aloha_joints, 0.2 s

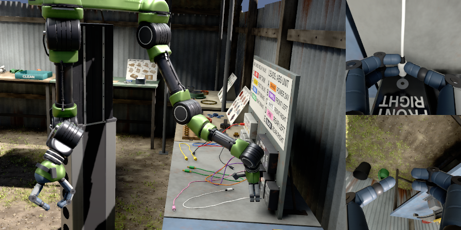R joints 26 -16 124 -35 -82 -103, 370 -419 192, 26 -5 -96, 18 98 0, 25, tips 0 -21 130, 12 20 131, -12 20 131. L joints 9 27 49 -38 -91 -53, 586 380 54, 13 9 -99, -62 79 -1, 4, tips 0 9 126, 12 -12 129, -12 -12 131. Torso joints 821. Base. Camera 1354 -896 766, -69 68 -24, 70 72 5
[0.159, 0.467, 0.858, -0.662, -1.584, -0.923, 0.03, 0.000, 0.009, 0.126, 0.012, -0.012, 0.129, -0.012, -0.012, 0.131, 0.453, -0.285, 2.156, -0.604, -1.433, -1.800, 0.20, 0.000, -0.021, 0.130, 0.012, 0.020, 0.131, -0.012, 0.020, 0.131, 0.821, 0.000, 0.000, 0.000]

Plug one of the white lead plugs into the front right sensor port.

[0.165, 0.520, 0.763, -0.672, -1.556, -0.917, 0.00, 0.000, -0.006, 0.115, 0.012, 0.002, 0.122, -0.012, 0.002, 0.121, 0.453, -0.285, 2.156, -0.604, -1.433, -1.800, 0.19, 0.000, -0.021, 0.130, 0.012, 0.021, 0.130, -0.012, 0.021, 0.131, 0.821, 0.000, 0.000, 0.000]
